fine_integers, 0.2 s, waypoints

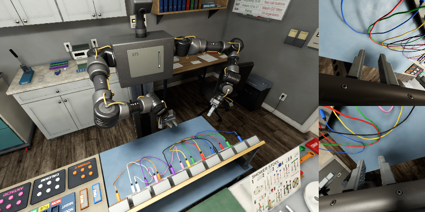R 361 83 231, 5 50 -86, -37 -80 -48, 27. L 340 384 201, 13 -50 -86, 47 -73 50, 27. Base. Camera 951 -229 944, -72 27 -64, 36 93 -1
36125,8274,23068,-25658,5076,669,2666,33993,38446,20113,25125,6729,-102,2731,0,0,0

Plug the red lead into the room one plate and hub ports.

done
